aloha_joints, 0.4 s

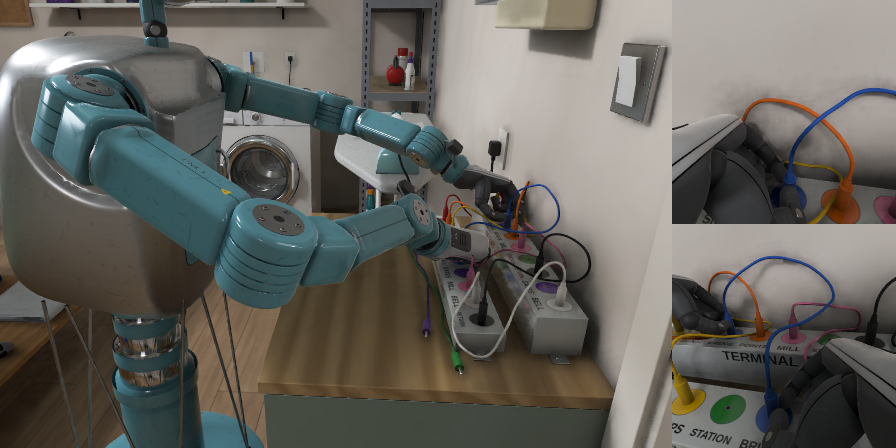R joints 76 29 -85 89 -146 34 -79, 616 -3 35, 7 70 -71, 100 -9 1, 0, tips 18 36 107, 19 56 109, 6 45 63. L joints 82 29 -84 74 35 -39 108, 723 102 73, 32 -61 -72, -90 -44 -2, 1, tips 18 -35 107, 19 -57 109, 6 -45 64. Torso joints 246. Base. Camera 445 -842 436, -7 93 -37, 100 7 0
[1.439, 0.505, -1.464, 1.295, 0.613, -0.679, 1.890, 0.01, 0.018, -0.035, 0.107, 0.019, -0.057, 0.109, 0.006, -0.045, 0.064, 1.318, 0.513, -1.483, 1.550, -2.556, 0.587, -1.375, 0.00, 0.018, 0.036, 0.107, 0.019, 0.056, 0.109, 0.006, 0.045, 0.063, 0.246, 0.000, 0.000, 0.000]

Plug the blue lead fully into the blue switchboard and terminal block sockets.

[1.434, 0.511, -1.456, 1.311, 0.603, -0.692, 1.904, 0.13, 0.018, -0.028, 0.108, 0.018, -0.066, 0.107, 0.006, -0.044, 0.075, 1.323, 0.515, -1.487, 1.556, -2.546, 0.595, -1.379, 0.72, 0.014, -0.013, 0.122, 0.015, 0.109, 0.122, 0.006, 0.044, 0.074, 0.245, 0.000, 0.000, 0.000]
